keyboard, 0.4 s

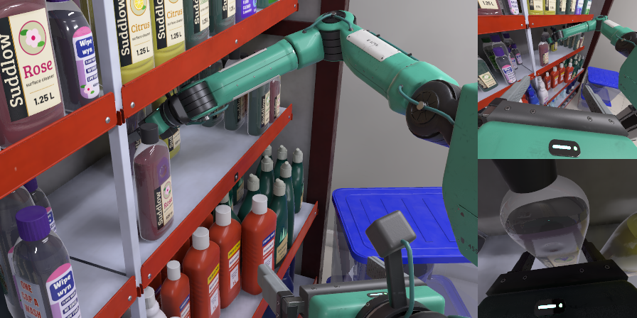R -260 543 1161, -80 53 27, 31 -1 95, 87. L 86 349 414, -26 29 92, 97 10 24, 110. Camera 1713, 0 47 88, 100 0 0

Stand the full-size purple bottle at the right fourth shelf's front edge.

R> d1 r2 x5
